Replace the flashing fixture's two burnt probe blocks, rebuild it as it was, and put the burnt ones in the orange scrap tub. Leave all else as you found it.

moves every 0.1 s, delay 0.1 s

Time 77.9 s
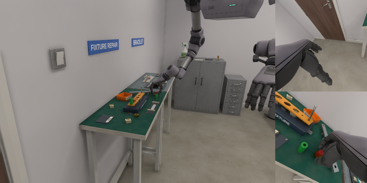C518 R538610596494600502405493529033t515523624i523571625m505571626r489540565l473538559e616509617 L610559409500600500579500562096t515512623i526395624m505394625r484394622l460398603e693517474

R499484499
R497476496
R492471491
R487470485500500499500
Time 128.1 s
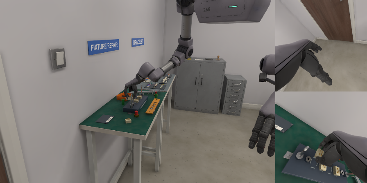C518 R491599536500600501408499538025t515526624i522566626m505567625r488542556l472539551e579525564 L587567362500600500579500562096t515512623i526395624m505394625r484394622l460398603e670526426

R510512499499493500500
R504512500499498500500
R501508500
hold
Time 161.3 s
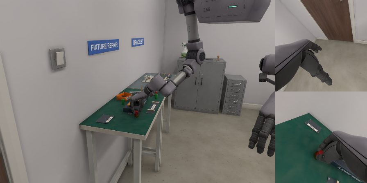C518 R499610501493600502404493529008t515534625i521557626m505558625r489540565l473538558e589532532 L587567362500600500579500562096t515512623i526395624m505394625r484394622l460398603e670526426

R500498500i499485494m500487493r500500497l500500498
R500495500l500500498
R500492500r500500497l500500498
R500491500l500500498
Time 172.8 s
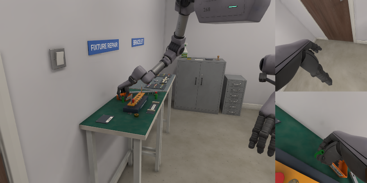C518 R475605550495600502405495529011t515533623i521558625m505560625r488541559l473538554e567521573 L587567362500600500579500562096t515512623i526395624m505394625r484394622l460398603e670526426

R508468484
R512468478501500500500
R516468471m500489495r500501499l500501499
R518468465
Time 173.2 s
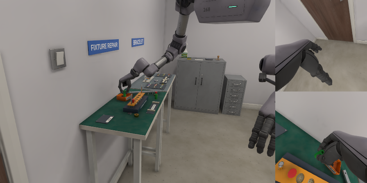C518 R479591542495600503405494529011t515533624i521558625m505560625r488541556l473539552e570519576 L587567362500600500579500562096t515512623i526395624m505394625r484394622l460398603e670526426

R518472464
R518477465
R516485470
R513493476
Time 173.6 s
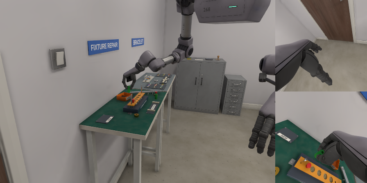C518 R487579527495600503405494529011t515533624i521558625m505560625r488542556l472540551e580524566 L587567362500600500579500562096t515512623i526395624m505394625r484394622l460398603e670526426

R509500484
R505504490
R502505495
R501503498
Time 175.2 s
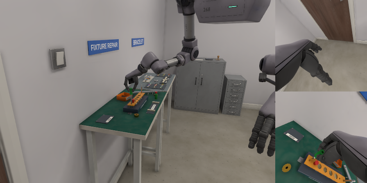C518 R490581520494600502405494529011t515533623i521558625m505559625r488542556l472540551e586528555 L587567362500600500579500562096t515512623i526395624m505394625r484394622l460398603e670526426

hold
hold
hold
R502503500
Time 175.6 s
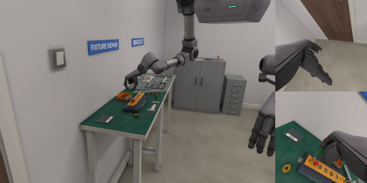C518 R489582520494600502405494529010t515533623i521558625m505560625r488542556l472540551e586528554 L587567362500600500579500562096t515512623i526395624m505394625r484394622l460398603e670526426

R502500501
R502497501
R501495500
hold
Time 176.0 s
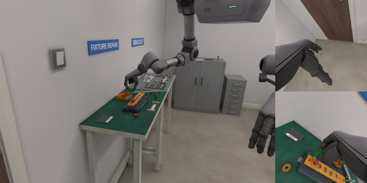C518 R490581520495600503405494529011t515533624i521558624m505559625r488542556l472540551e586528555 L587567362500600500579500562096t515512623i526395624m505394625r484394622l460398603e670526426

R500498500
hold
hold
hold
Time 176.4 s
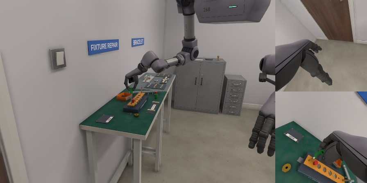C518 R490580520495600502405494529011t515533624i521558624m505559625r488542556l472540551e586528555 L587567362500600500579500562096t515512623i526395624m505394625r484394622l460398603e671526426

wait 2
R501503499i499493498r500501500
R501505499501499500500
R501504500
R500502501
R499501501
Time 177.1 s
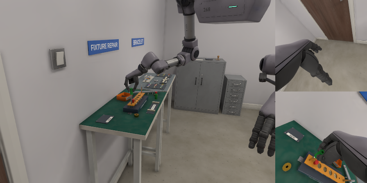C518 R490581520495600503404494528011t515533624i521558625m505560625r488543556l472540551e586528554 L587567362500600500579500562096t515512623i526395624m505394625r484394622l460398603e670526426

R498501500
R498501499
R500500498
R501500498
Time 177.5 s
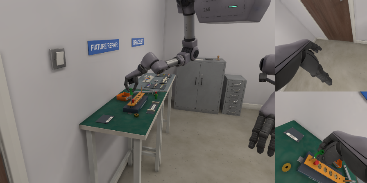C518 R490582520495600503404494528011t515533624i521558625m505560625r488543556l472540551e586528554 L587567362500600500579500562096t515512623i526395624m505394625r484394622l460398603e670526426

R502501499
R502501500
R502501501
R500502501
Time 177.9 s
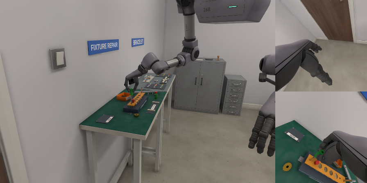C518 R490582520495600503404494528011t515533623i521558625m505560625r488543556l472540551e586528554 L587567362500600500579500562096t515512623i526395624m505394625r484394622l460398603e670526426

R499503501
R499502500
hold
hold
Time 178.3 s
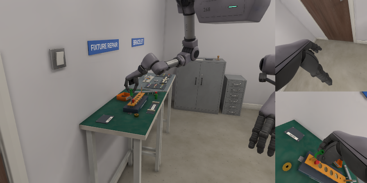C518 R490583520495600503404494528011t515533623i521558625m505560625r488543556l472540551e586528554 L587567362500600500579500562096t515512623i526395624m505394625r484394622l460398603e670526426

R500503500
R500506500
R500507500
R500507500
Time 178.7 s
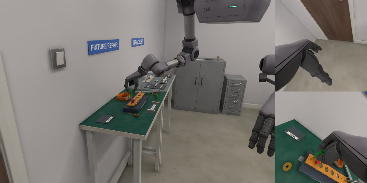C518 R490584520495600503404494528011t515533623i521558625m505560625r488543556l472540551e586528554 L587567362500600500579500562096t515512623i526395624m505394625r484394622l460398603e670526426

R500506500
R500505500
hold
hold
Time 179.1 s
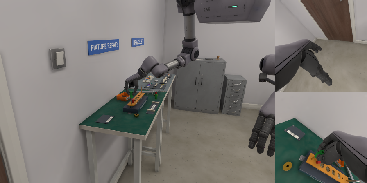C518 R490587520495600503404494528011t515533623i521558625m505560625r488543556l472540551e586528553 L587567362500600500579500562096t515512623i526395624m505394625r484394622l460398603e670526426

hold
R500505500
R500510500
R500514500
R500517500
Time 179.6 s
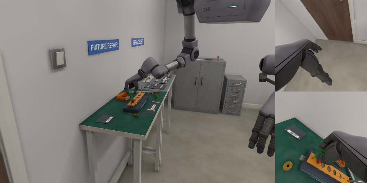C518 R490589520495600503404494528011t515533623i521558625m505560625r488543556l472540551e586528553 L587567362500600500579500562096t515512623i526395624m505394625r484394622l460398603e670526426

R500517500
R500516500
R500512500
R500506500
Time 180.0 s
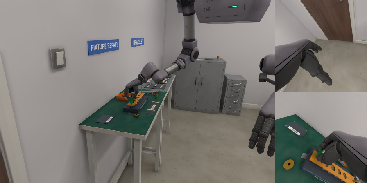C518 R490596520495600503404494528011t515533624i521558625m505559625r488543556l472540551e585529551 L587567362500600500579500562096t515512623i526395624m505394625r484394622l460398603e670526426

hold
hold
Rt502514495i500495498m500491496
Rt501505499i500498500m500497499
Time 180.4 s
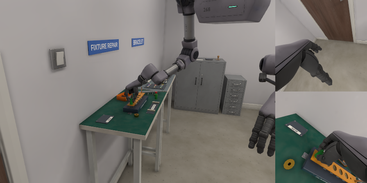C518 R490598520495600503404494528011t515533624i521558625m505559625r488543556l472540551e585529551 L587567362500600500579500562096t515512623i526395624m505394625r484394622l460398603e670526426

Rt500499500i500501500m500501500
hold
Ri500501500m500501500
Rt500499500i500501500m500501500
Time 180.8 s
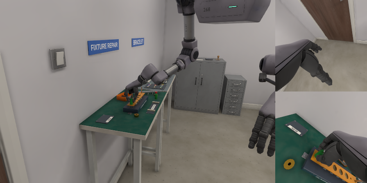C518 R490598520495600503404494528014t515531624i522559625m505561625r488543556l472540551e585529551 L587567362500600500579500562096t515512623i526395624m505394625r484394622l460398603e670526426

Rt500497500i500503500m500503500
Rt500493500i501508500m500508500r500499503l500499502
Rt500492500i501510500m500509500r500498506l500499504
Rt500495500m500506500r500497507l500499504
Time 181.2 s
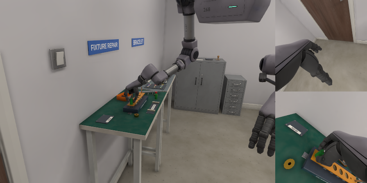C518 R490598520495600503404494528020t515528624i522563625m505564625r488543556l472540552e585529551 L587567362500600500579500562096t515512623i526395624m505394625r484394622l460398603e670526426

Rr500498506l500499505
Rr500499504l500499504
Rl500499503
hold
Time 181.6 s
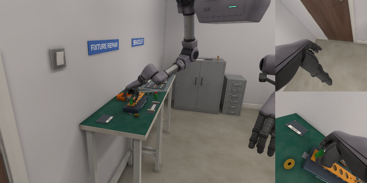C518 R490598520495600503404494528032t515523624i523570625m505570625r489540564l473538558e585529551 L587567362500600500579500562096t515512623i526395624m505394625r484394622l460398603e670526426

R500499500r500500501l500500501
hold
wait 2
R500499500
R500494500
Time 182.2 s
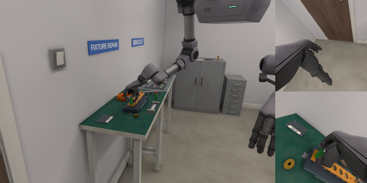C518 R490598520495600503404494528032t515523624i523570625m505570625r489540566l473538559e585529551 L587567362500600500579500562096t515512623i526395624m505394625r484394622l460398603e670526426

R501488501
R502478503
R504470506
R508465514500500499500
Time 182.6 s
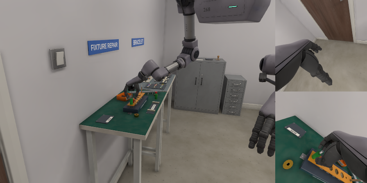C518 R491591521495600503404494528032t515523624i523570625m505570625r489540566l473538559e586528553 L587567362500600500579500562096t515512623i526395624m505394625r484394622l460398603e670526426

R513466523499500498500
R519474532499500498500
R522484537499500498500
R522493536499500497500
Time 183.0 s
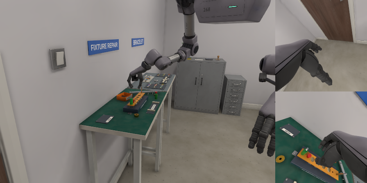C518 R498578532497600502404497529032t515523624i523570625m505570625r489540566l473538559e589521568 L587567362500600500579500562096t515512623i526395624m505394625r484394622l460398603e671526426

R517498530499500497500
R512500520
R508500513
R504500505
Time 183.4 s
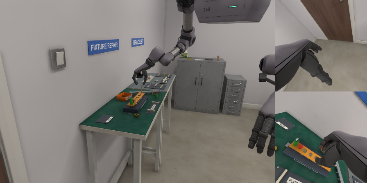C518 R505577543500600501404500528032t515523624i523570625m505570625r489540566l473538559e589506587 L587567362500600500579500562096t515512623i526395624m505394625r484394622l460398603e671526426

hold
hold
hold
B499499500
B493497500
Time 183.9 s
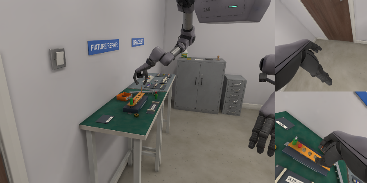C518 R505577544500600501404500528032t515523624i523570625m505570625r489540566l473538559e589505588 L587567362500600500579500562096t515512623i526395624m505394625r484394622l460398603e670526426

B483494500
B470489500
B459485500
B452482500
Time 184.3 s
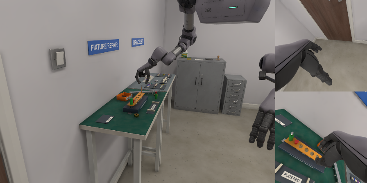C518 R511577552500600501404500528032t515523624i523570625m505570625r489540566l473538559e593505595 L592567370500600500579500562096t515512623i526395624m505394625r484394622l460398603e674526432

R500500501499500500500 B446479500
B442478500
R501500502 B442479500
B444479500
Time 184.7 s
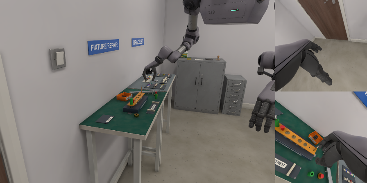C518 R524577575500600500404500529032t515523624i523570625m505570625r489540566l473538559e605504616 L605567392500600500579500562096t515512623i526395624m505394625r484394622l460398603e687526453

B449481500
B458484500
B467488500
B478492500
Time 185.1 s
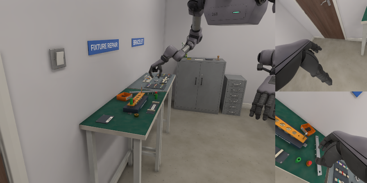C518 R536577594500600500404500528032t515523624i523570625m505570625r489540566l473538559e618504637 L618567412500600500579500562096t515512623i526395624m505394625r484394622l460398603e700526474

B490496500
hold
hold
hold
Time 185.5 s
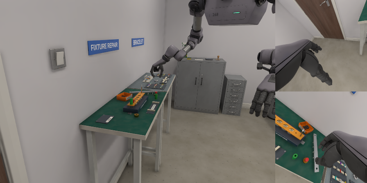C518 R538577597500600500404500528032t515523624i523570625m505570625r489540566l473538559e621504642 L620567415500600500579500562096t515512623i526395624m505394625r484394622l460398603e703526479

hold
hold
R500504499501500503500m500499500
R500511498502501506500
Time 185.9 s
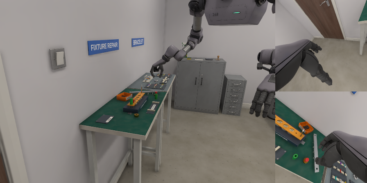C518 R538577597499600500404499528032t515523624i523570625m505570625r489540566l473538559e621504642 L619567415500600500579500562096t515512623i526395624m505394625r484394622l460398603e703526479

R501520497501501505500t501506500i500498500m500497499r500500499l500500499
R501527498501500503500t500500501i500499500m500499500r500500501l500499500
R500532499t500501500m500499500r500500501
R500533499t500499500m500501500l500500501
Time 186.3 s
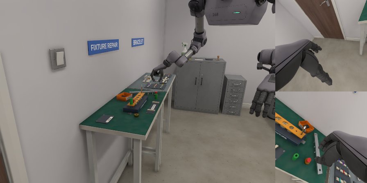C518 R538585597494600502405493529028t515526624i522569625m505568625r489540566l473538559e627510634 L620567415500600500579500562096t515512623i526395624m505394625r484394622l460398603e703526479

R500533500
R500530501r500500499
R500522500
R500514500
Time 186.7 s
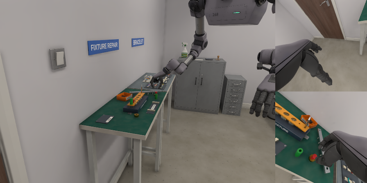C518 R538599596493600503405493529029t515525624i522569625m505569625r489540567l473537560e626515627 L620567415500600500579500562096t515512623i526395624m505394625r484394622l460398603e703526479

hold
R500501500
hold
hold
hold
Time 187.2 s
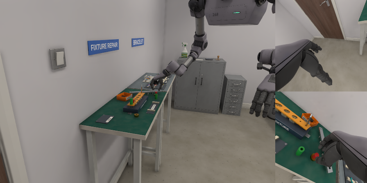C518 R538603596493600502405493529029t515525624i522569625m505569625r489540566l473538560e626517625 L620567415500600500579500562096t515512623i526395624m505394625r484394622l460398603e703526479

hold
hold
hold
R500500499
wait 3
R500502500500503500500
R500505500500507500500
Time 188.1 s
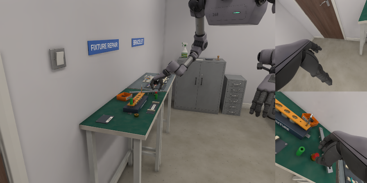C518 R538603596493600502405493529029t515525624i522569625m505569625r489540566l473538560e626517625 L620567415500600500579500562096t515512623i526395624m505394625r484394622l460398603e703526479

R499508499500511500500
R499510499500514500500
R499510500500516500500
R500510500500515500500
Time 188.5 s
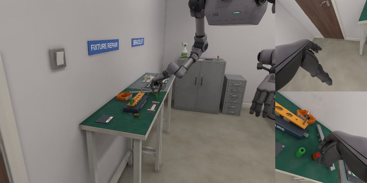C518 R538606596494600503410493543029t515525624i522569625m505569625r489540566l473538560e625520620 L620567415500600500579500562096t515512623i526395624m505394625r484394622l460398603e703526479

R500509500500512500500
R500507500500508500500
R500504500500504500500
hold
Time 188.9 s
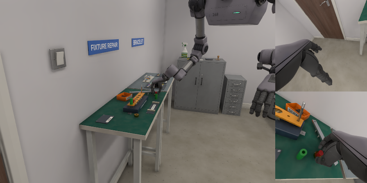C518 R538609596494600504419493558029t515525624i522569625m505569625r489540566l473538560e623524614 L620567415500600500579500562096t515512623i526395624m505394625r484394622l460398603e703526479

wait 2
Rt500502500i500498500m500498500
Rt500504500i500496500m500496500
hold
Rt500504500i500496500m500496500
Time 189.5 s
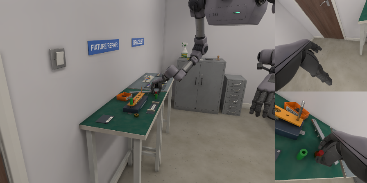C518 R538610596494600504420493560024t515528624i522567625m505567625r489540566l473538560e623524613 L620567415500600500579500562096t515512623i526395624m505394625r484394622l460398603e703526479

Rt500503500i500496500m500496500
Rt500503500i500496500m500496500
Rt500503500i500496500m500496500
Rt500503500i500496500m500496500
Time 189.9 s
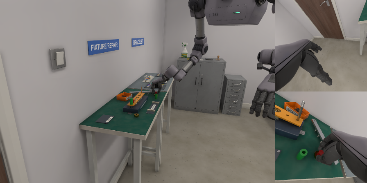C518 R538610596494600504420493560016t515531624i522562625m505562625r489540566l473538560e623524613 L620567415500600500579500562096t515512623i526395624m505394625r484394622l460398603e703526479

Rt500503500i500496500m500496500
Rt500504500i500496500m500498500
Rt500499500i500495500m500501500
Rt500506498i500498499m500497499l500500499
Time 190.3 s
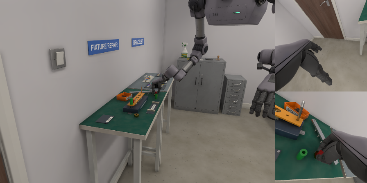C518 R538610596494600504420493560011t515533625i521558626m505559625r489540566l473538560e623524613 L620567415500600500579500562096t515512623i526395624m505394625r484394622l460398603e703526479

Rt501516494i499493497m500492496r500500498l500500498
Rt502521492i499492496m500490496r500500497l500500497
R499498500t502519493r500500497
R499495500t502518494i499492497r500500497l500500498
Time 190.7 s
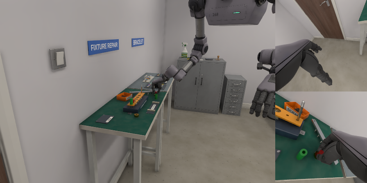C518 R538610596494600504420493560008t515535623i521557625m505558625r489540563l473538557e623524613 L620567415500600500579500562096t515512623i526395624m505394625r484394622l460398603e703526479

R500492500i499491497m500491496r500500497l500500498
R500491500r500500497l500500498
R499487499500499500500
R497480498500498500500t502519493i499490496m500490495r500501497l500500498
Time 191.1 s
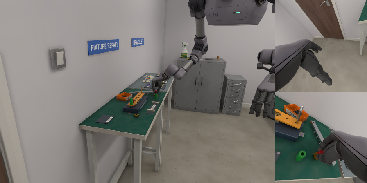C518 R537607596494600504420493560007t515535624i521557625m505558625r489540560l473538555e624524615 L620567415500600500579500562096t515512623i526395624m505394625r484394622l460398603e703526479

R492472494500493500500l500501498
R485466487500486500500t502520492m500489495r500501498l500501498
R476463480500477500500i499490496r500501498l500501498
R469465474500471500500t502521492
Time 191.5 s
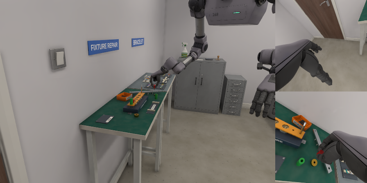C518 R532593592494600503412493547007t515535624i521557625m505558625r488541557l473538553e624521619 L620567415500600500579500562096t515512623i526395624m505394625r484394622l460398603e703526479

R464471470500466500500i499489496r500501499l500501499
R463481469500465500500t503522491m500489494r500501500l500501499
R464489470500465500500t503524490i499487495m500487494r500501500
R467497473499468500500l500501499
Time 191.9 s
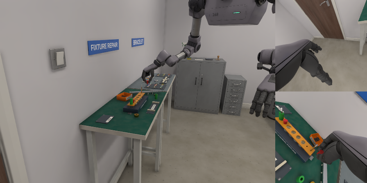C518 R517583579493600500400493497007t515536624i521557625m505558625r488542556l472540551e612520626 L620567415500600500579500562096t515512623i526395624m505394625r484394622l460398603e703526479

R473505478499474500500t503524490
R481512484500482500500
R489521490500489500500
R495528496
